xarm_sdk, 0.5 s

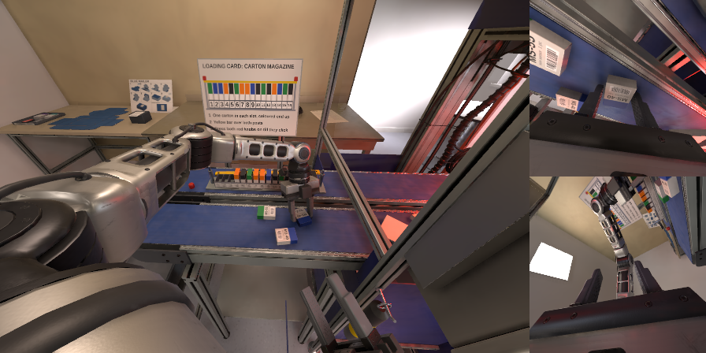R 252 43 1054, 47 84 26, -24 40 -88, 57. L 488 176 917, -22 -30 -93, 81 -59 0, 51. Base. Head 36 38. Camera 110 51 1373, 64 46 -61, 59 -81 0
right.set_servo_cartesian([252.3, 43.5, 1054.5, -73.8, 23.2, -22.6])
right.set_gripper_position(441)
left.set_servo_cartesian([487.7, 175.9, 916.8, -180.0, 21.9, 54.1])
left.set_gripper_position(391)
base.move(0.0, 0.0, 0.0)
head.move(36.0, 37.9)

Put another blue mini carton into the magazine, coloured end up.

right.set_servo_cartesian([252.3, 43.4, 1054.5, -73.8, 23.2, -22.6])
left.set_servo_cartesian([489.7, 178.5, 937.9, -179.8, 21.8, 54.2])
left.set_gripper_position(437)
base.move(-0.2, 0.0, 0.0)
head.move(35.9, 37.9)
